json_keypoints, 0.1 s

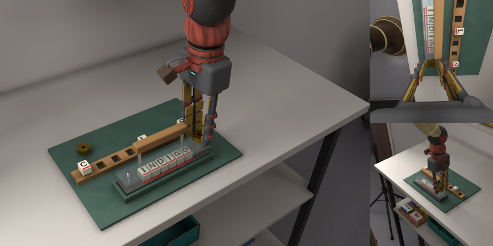R 562 -11 77, 0 0 -100, 99 11 0, 33. Camera 69 340 597, 65 -42 -64, -52 -86 3
{"arm": {"points": [561.9, -11.1, 197.0, 536.0, -14.0, 76.9, 588.6, -8.4, 77.1]}}

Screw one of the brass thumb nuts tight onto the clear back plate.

{"arm": {"points": [562.2, -11.4, 197.5, 541.0, -12.2, 77.5, 583.9, -11.0, 77.6]}}
